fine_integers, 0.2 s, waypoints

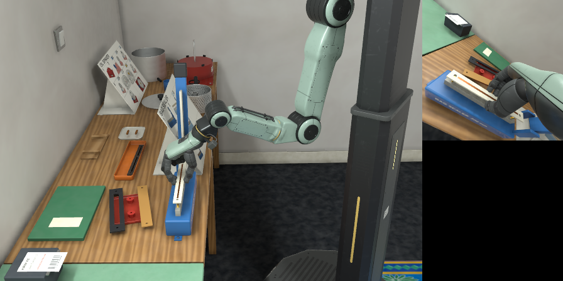R 390 433 120, 4 1 -100, 84 55 4, 20, tips 19 36 148, 32 75 150, 9 76 149, -13 51 67. Base. Camera -492 1414 941, 54 -71 -46, -81 -59 -4
39016,43292,12038,14808,27405,465,2016,1941,3603,14810,3167,7492,15030,854,7566,14924,-1335,5135,6725,0,0,0

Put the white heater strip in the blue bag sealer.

38999,43294,11793,14801,27410,463,589,2179,6006,14010,2882,6248,14577,766,6402,14439,-1330,5054,6773,-90,0,0
